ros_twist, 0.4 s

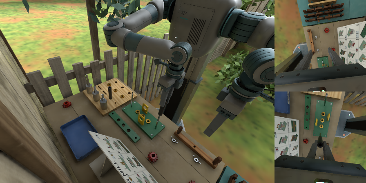R 441 147 237, 0 0 -100, -100 1 0, 24. L 448 369 295, 0 -1 -100, 100 0 0, 70. Base. Camera 869 351 683, -55 -51 -66, -73 68 9

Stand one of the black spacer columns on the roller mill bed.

right_twist: {linear: {x: 0.000, y: -0.001, z: -0.094}, angular: {x: 0.00, y: 0.00, z: 0.00}}
right_gripper: {position: 0.000}
left_twist: {linear: {x: 0.000, y: 0.000, z: 0.000}, angular: {x: 0.00, y: 0.00, z: 0.00}}
left_gripper: {position: 0.070}
cmd_vel: {linear: {x: 0.000, y: 0.000}, angular: {z: 0.000}}
